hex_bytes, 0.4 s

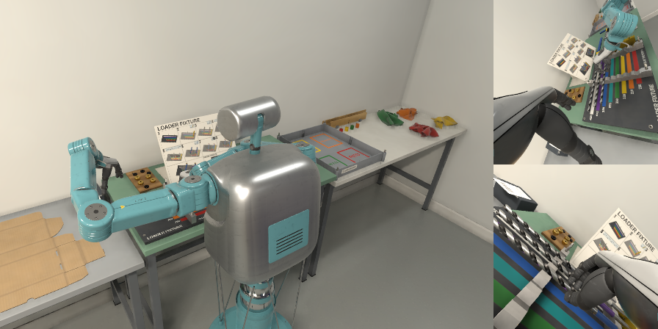R -235 922 1328, -11 98 16, -56 -19 81, 12, tips 15 34 124, 24 61 125, 6 61 125. L -469 742 1094, 0 100 0, -18 0 -98, 96, tips 15 12 123, 21 -106 124, 4 -106 125. Base. Camera 970, 3 50 86, 100 -5 0

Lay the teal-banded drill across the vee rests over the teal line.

5F385A61F80E7FD7FEDD67FF7F1801800800800800800800800800800800800800000800800800800800800800800800800800800
